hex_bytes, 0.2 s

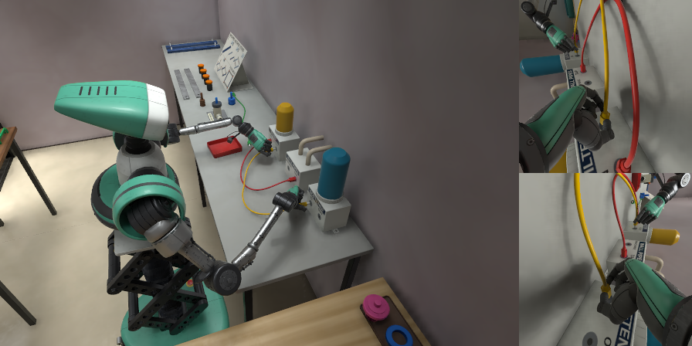R 181 965 937, 72 67 20, -34 9 94, 6, tips 17 32 107, 18 60 109, 6 45 63, -11 43 56, -22 42 51. L 54 965 1316, 73 63 28, -29 -8 95, 6, tips 18 -32 107, 19 -60 108, 7 -45 63, -10 -42 56, -22 -42 51. Base. Camera 1015, 0 64 76, 100 0 0

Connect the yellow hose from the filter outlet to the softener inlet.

7F17F681A800800800FFF8008008008008008008008008008008008008008008007FB7FC810800800800FFF800800800800800800800800800800800800800800800800800800
